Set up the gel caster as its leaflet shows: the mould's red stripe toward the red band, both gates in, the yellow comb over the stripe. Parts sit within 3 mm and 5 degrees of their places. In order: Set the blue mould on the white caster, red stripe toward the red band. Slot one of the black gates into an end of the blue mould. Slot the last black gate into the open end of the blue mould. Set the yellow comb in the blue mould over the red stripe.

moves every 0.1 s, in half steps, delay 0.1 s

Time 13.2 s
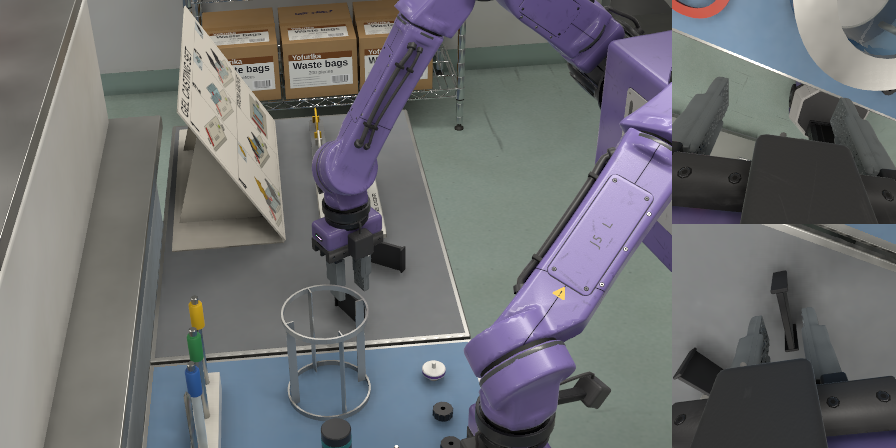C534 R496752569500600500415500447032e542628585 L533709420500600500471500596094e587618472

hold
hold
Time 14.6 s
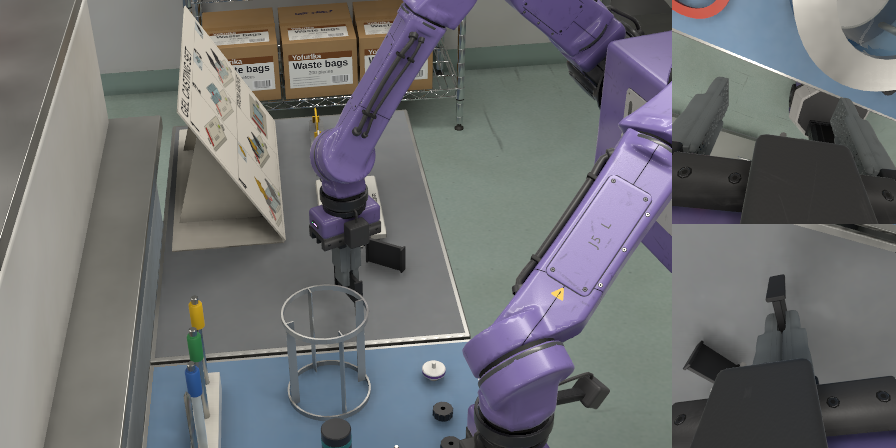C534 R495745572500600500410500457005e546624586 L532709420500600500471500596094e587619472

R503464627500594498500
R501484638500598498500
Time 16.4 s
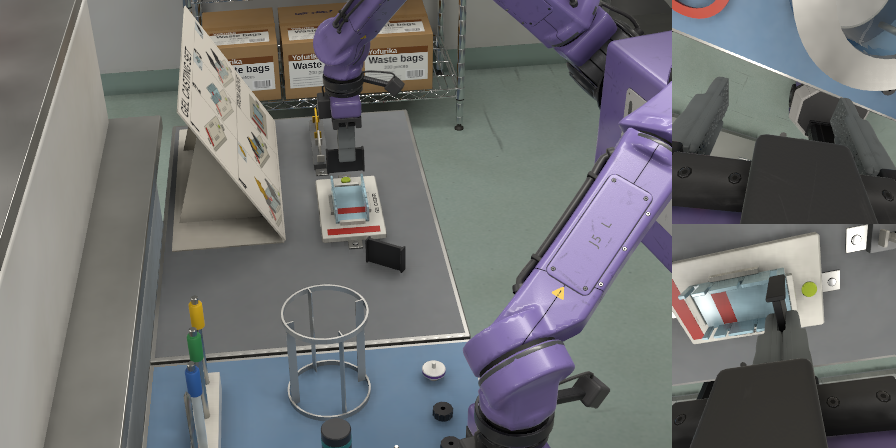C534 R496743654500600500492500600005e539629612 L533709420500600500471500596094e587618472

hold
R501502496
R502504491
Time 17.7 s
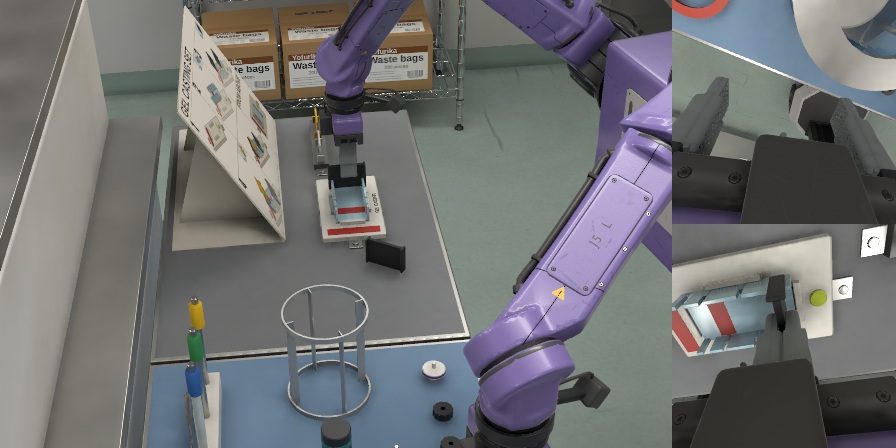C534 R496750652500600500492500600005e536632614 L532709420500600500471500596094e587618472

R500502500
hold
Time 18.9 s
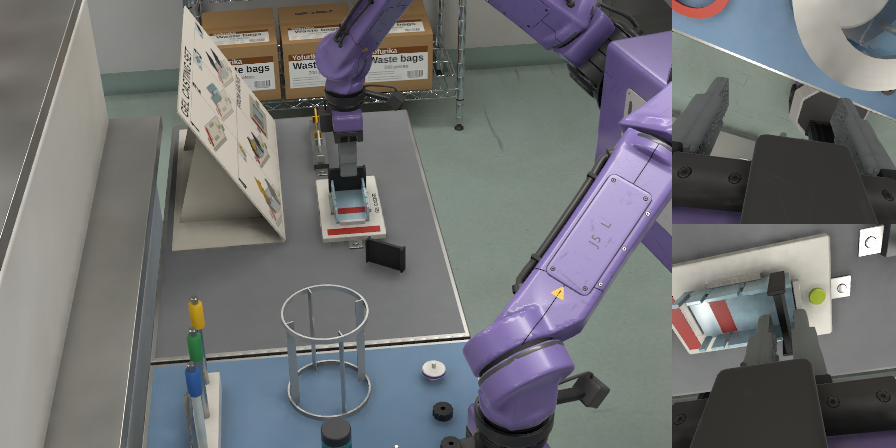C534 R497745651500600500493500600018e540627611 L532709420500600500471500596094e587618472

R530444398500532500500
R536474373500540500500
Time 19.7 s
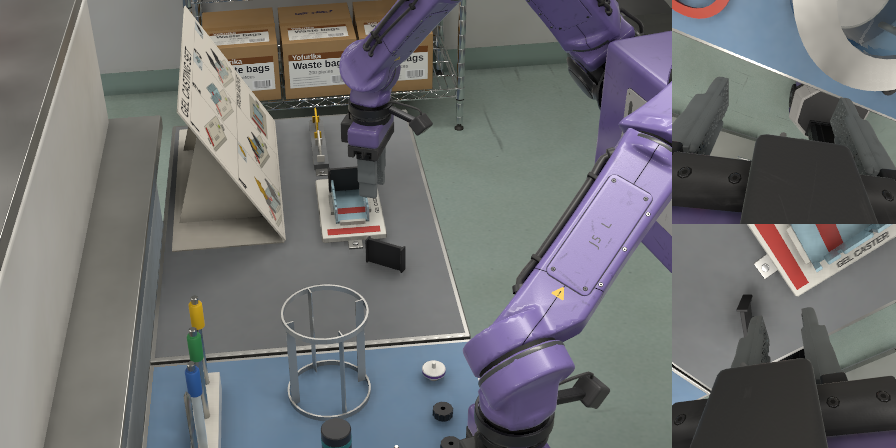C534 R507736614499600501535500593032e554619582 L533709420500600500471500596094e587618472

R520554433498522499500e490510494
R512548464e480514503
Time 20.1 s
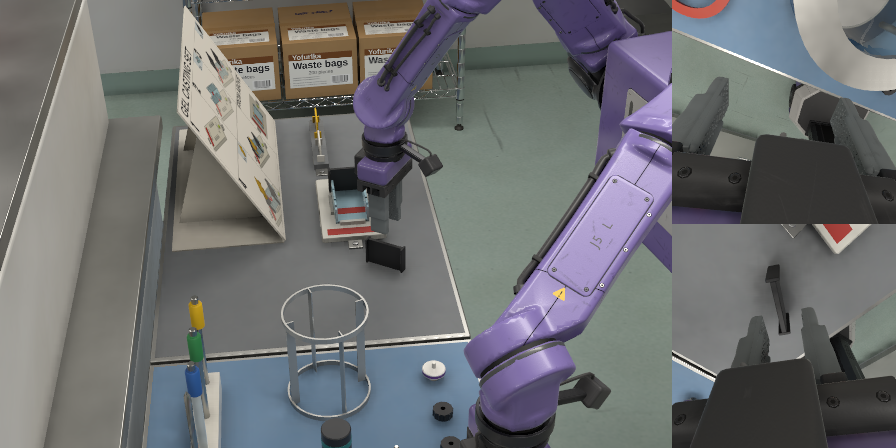C534 R511744601500600500550500587032e554621578 L532709420500600500471500596094e587618472

hold
hold
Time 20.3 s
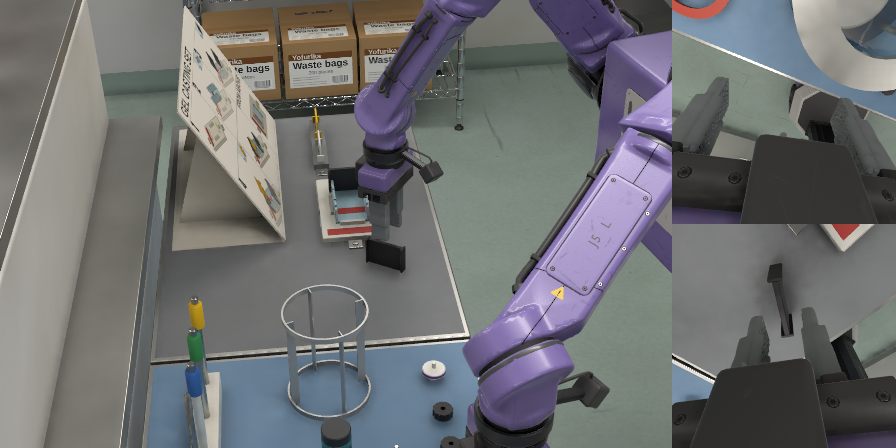C534 R511745600500600500550500586032e553621578 L532709420500600500471500596094e587618472

hold
R498522500
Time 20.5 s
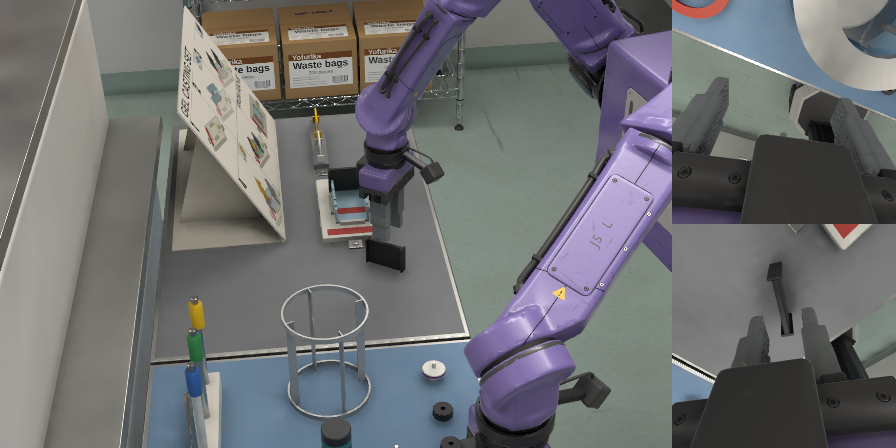C534 R512745600500600500550500586032e553621579 L533709420500600500471500596094e587618472

R498544499500498500500
R498558499
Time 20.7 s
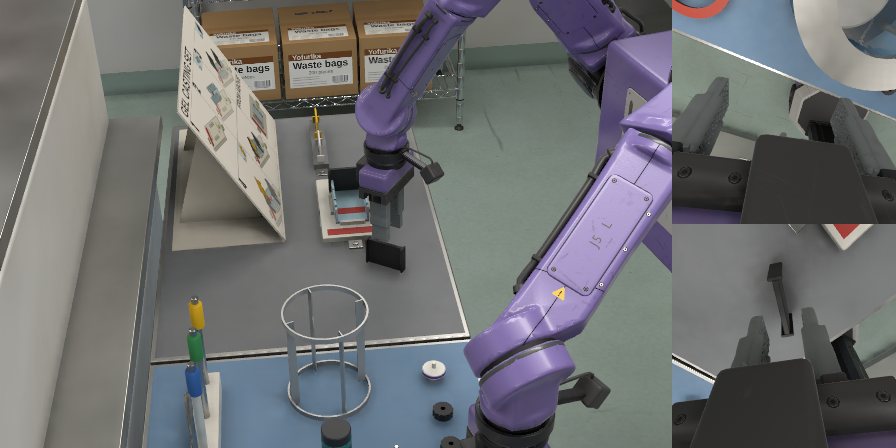C534 R511746600500600500550500586032e553621579 L533709420500600500471500596094e587618472

R498558499
R500540500
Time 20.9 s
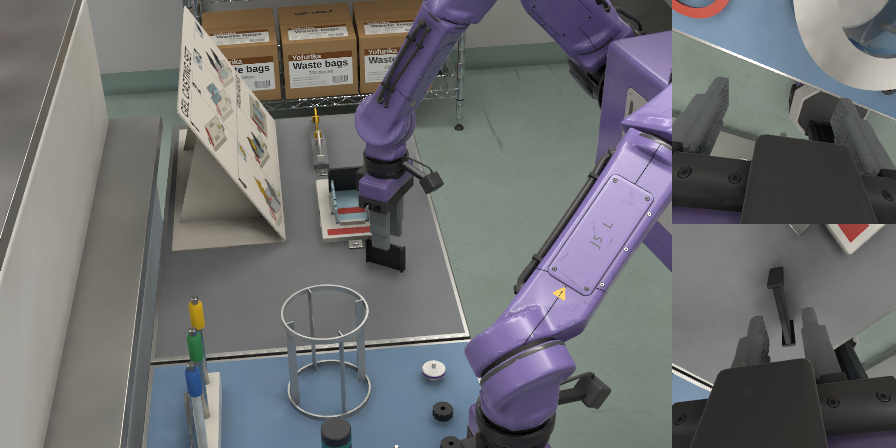C534 R511751600500600500550500587032e549623580 L533709420500600500471500596094e587618472

hold
R502506500
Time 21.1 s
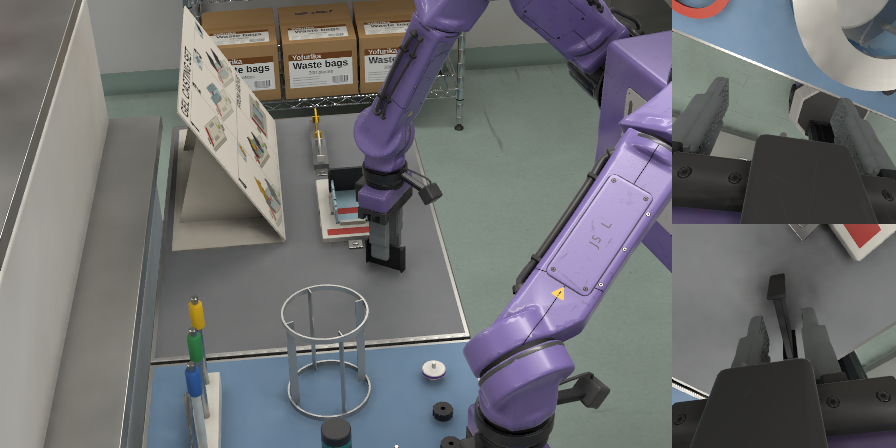C534 R511755600500600500550500587032e546626581 L532709420500600500471500596094e587618472

R502500500500500500468
R500500500
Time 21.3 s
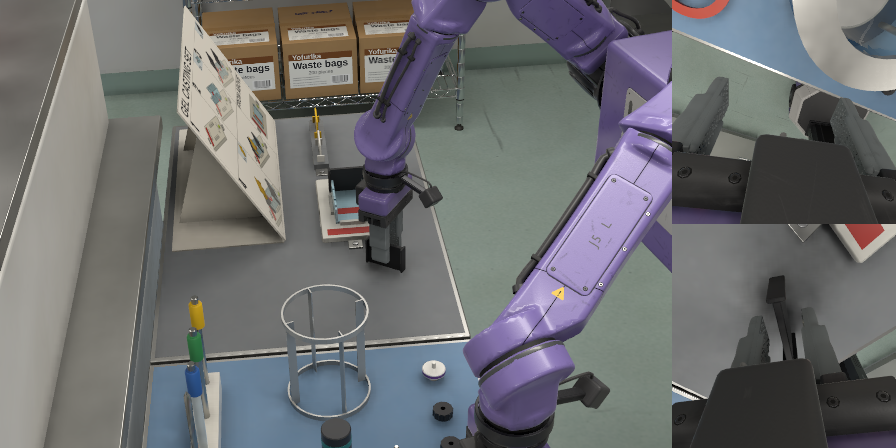C534 R511756600500600500549500587032e545626582 L532709420500600500471500596094e587618472

hold
hold
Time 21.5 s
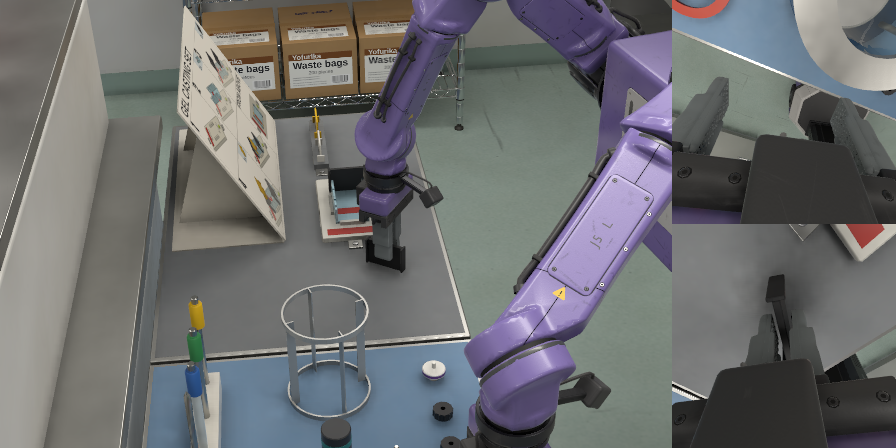C534 R511756600500600500549500587006e545626582 L533709420500600500471500596094e587618472

hold
hold
R500478500
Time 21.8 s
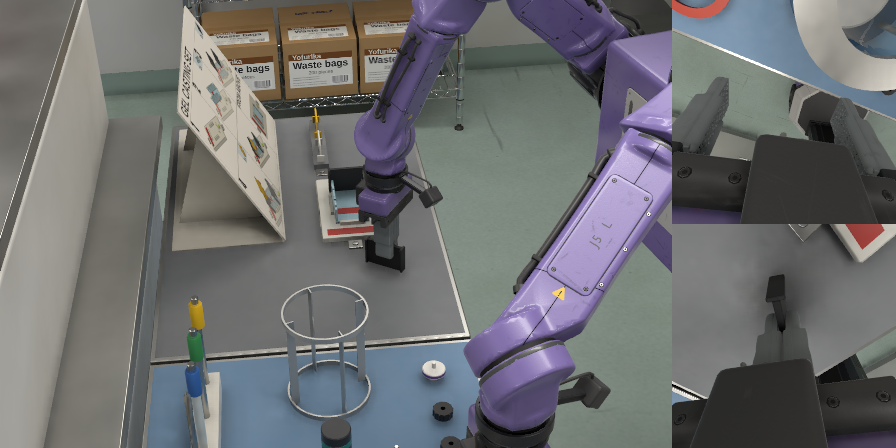C534 R511756600500600500549500587005e545626582 L533709420500600500471500596094e587618472

R500454502500498500500
R496420509500484500500
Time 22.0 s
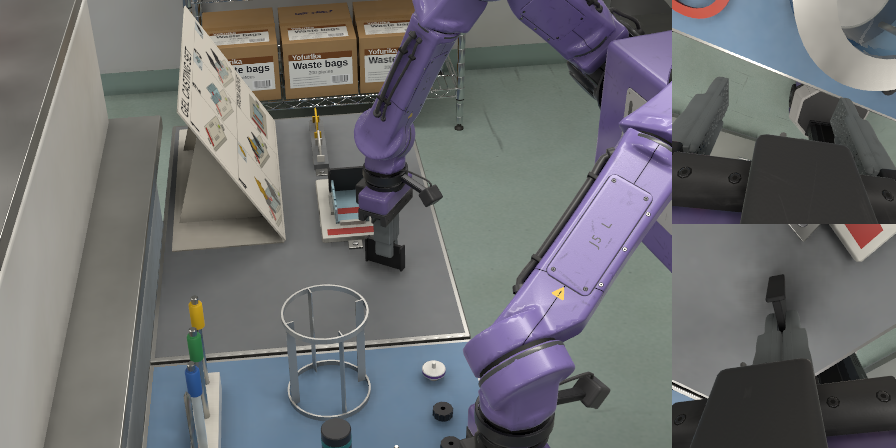C534 R511754600500600500549500587005e546626582 L532709420500600500471500596094e587618472

R489402523500468500500
R477408555500452500500e543460524
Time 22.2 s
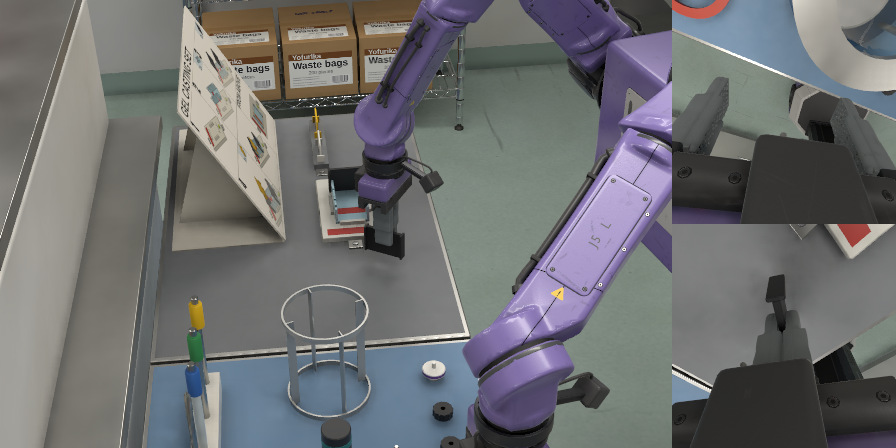C534 R511747600500600500545500589005e550623581 L532709420500600500471500596094e587618472

R466430585500442498500e513474550
R455462608500436498500e482492575
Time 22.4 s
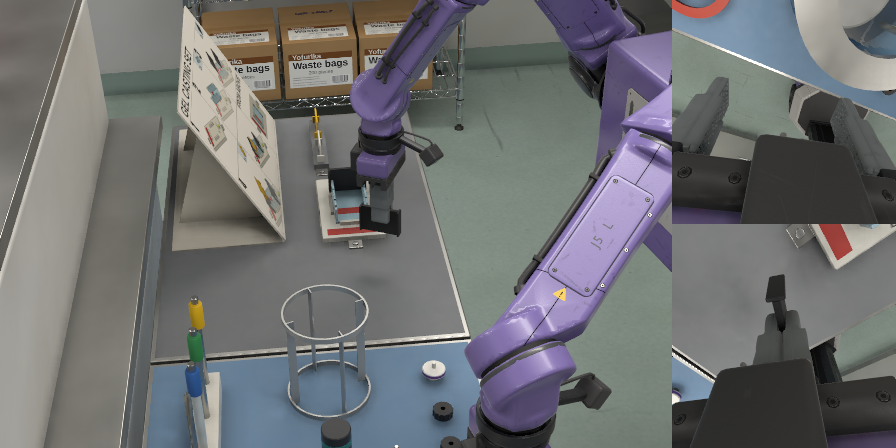C534 R509739605499600500532500595005e555618582 L533709419500600500471500596094e587618472

R449486618500438500500e464504585
R454508613502448500500e455516583
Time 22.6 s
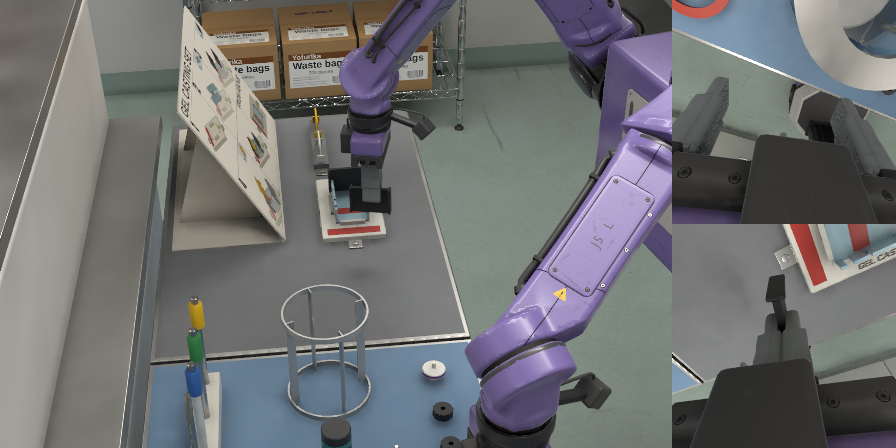C534 R505736614500600499514501599005e554617588 L533709419500600500471500596094e587618472

R462522596502462501500e454524573
R475534566502478501500
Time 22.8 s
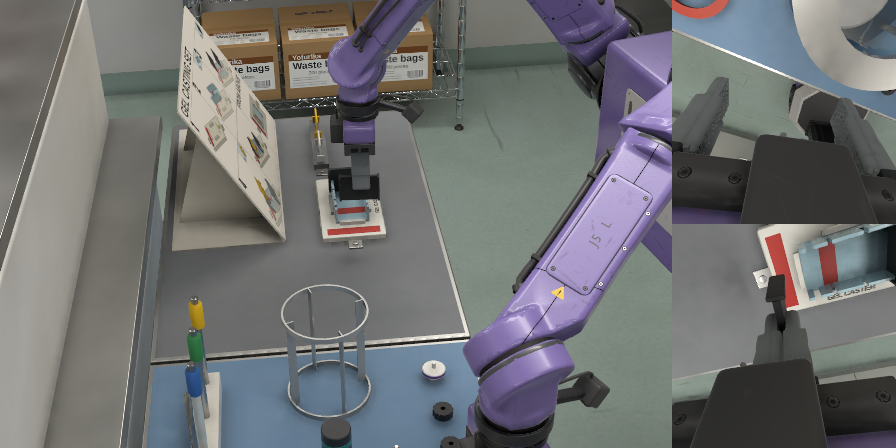C534 R501737623500600499499501600005e550618595 L532709420500600500471500596094e587618472

R484538541
R492530518
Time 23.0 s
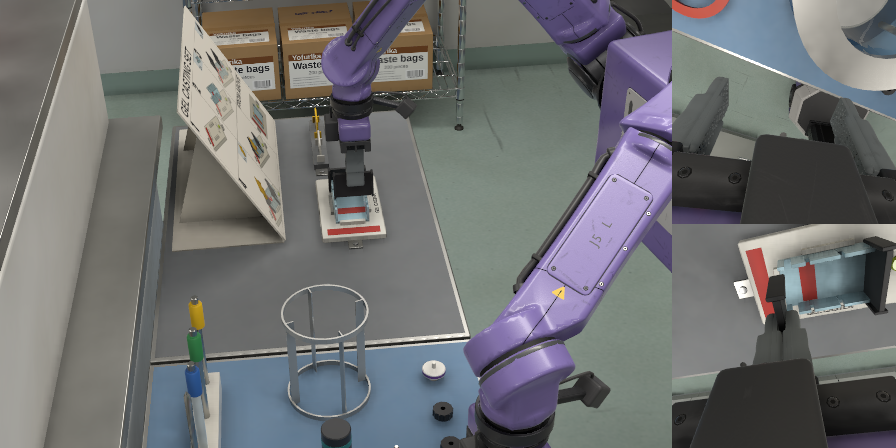C534 R499740629500600500493500600005e546620601 L533709420500600500471500596094e587618472

hold
R499504502
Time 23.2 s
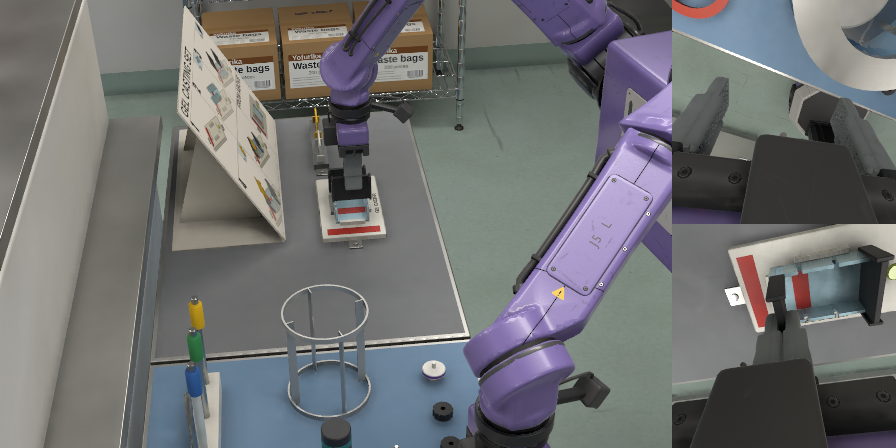C534 R498743630500600500492500600005e544622603 L532709420500600500471500596094e587618472

hold
hold
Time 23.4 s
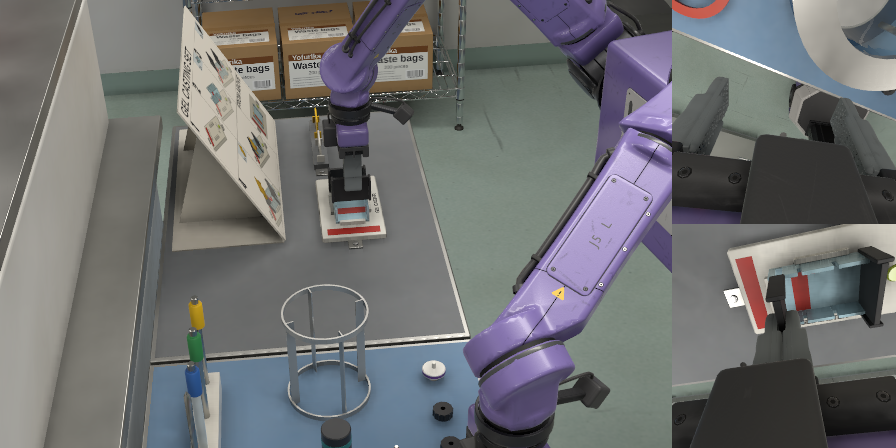C534 R498743630500600500492500600005e544623603 L533709420500600500471500596094e587618472

R500500500
R500504500
R500510500
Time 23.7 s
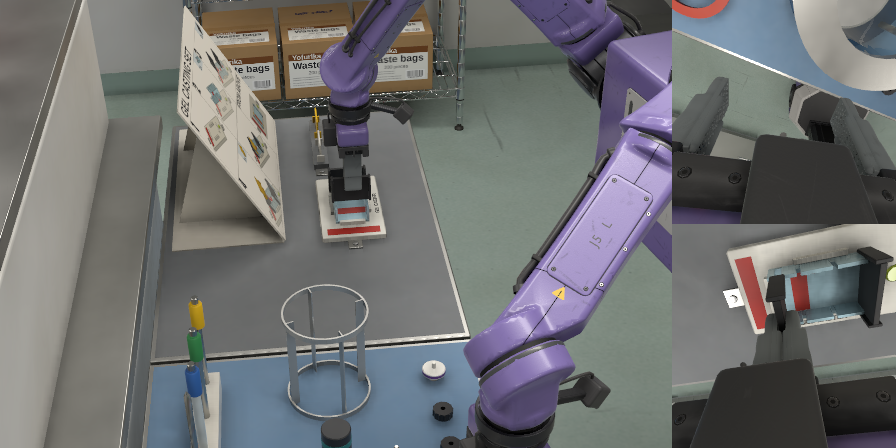C534 R498743630500600500492500600005e544623603 L532709420500600500471500596094e587618472

R500516500
R500518500
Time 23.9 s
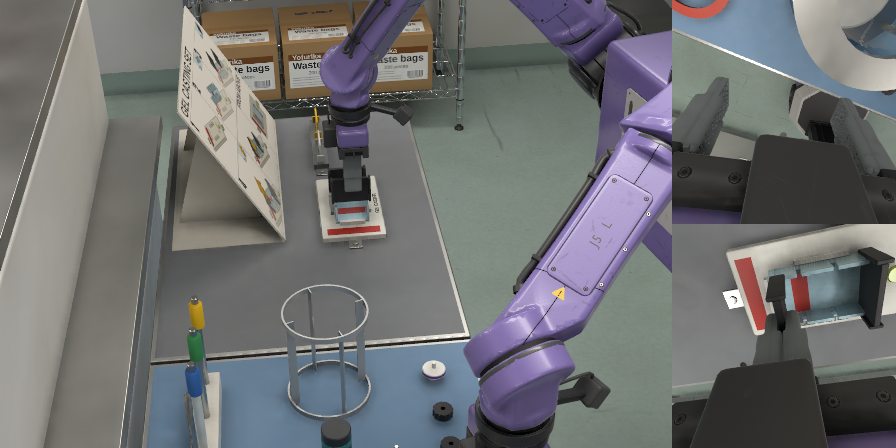C534 R498744630500600500492500600005e543623603 L533709420500600500471500596094e587618472

R500524500
R500528500
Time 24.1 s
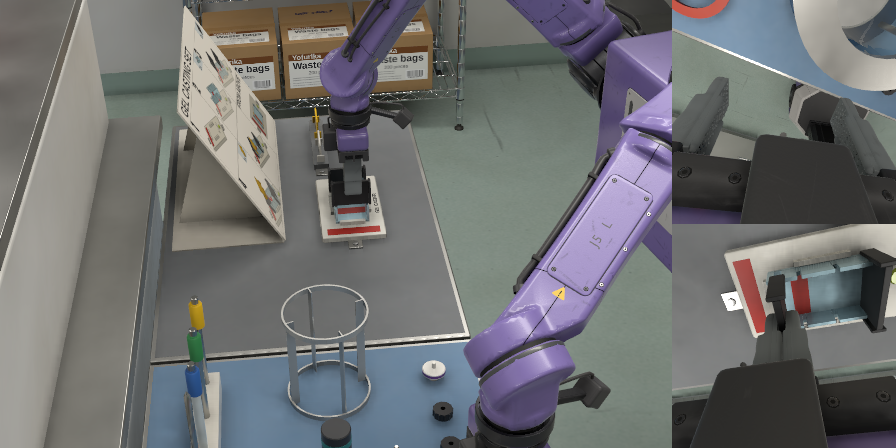C534 R498745631500600500492500600005e543624604 L533709420500600500471500596094e587618472

R500532500
R502532500
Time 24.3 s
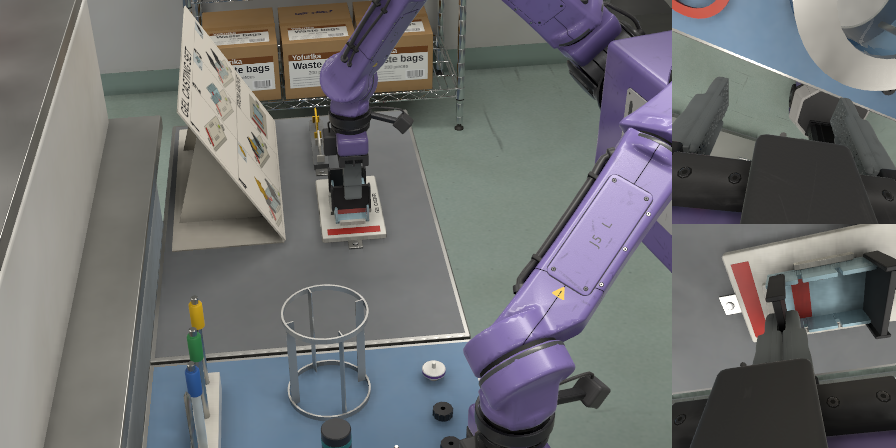C534 R498748631500600500492500600005e541625604 L533709420500600500471500596094e587618472

R500524500
R500514500
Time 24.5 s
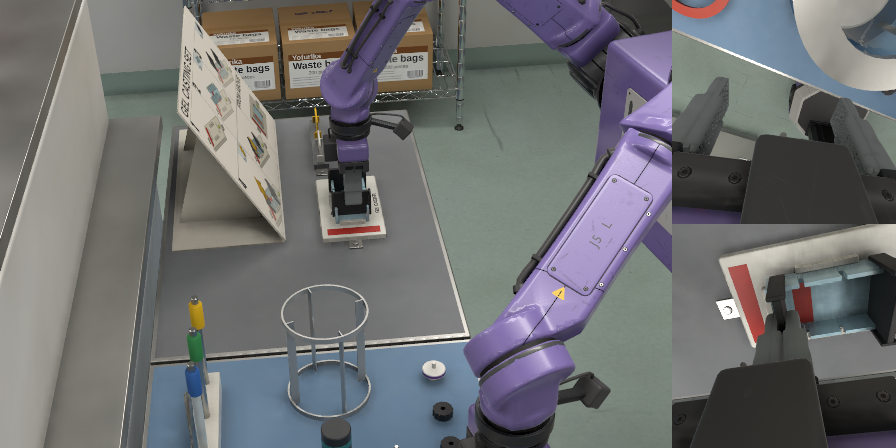C534 R498751630500600500492500600005e540627605 L532709420500600500471500596094e587618472

hold
hold
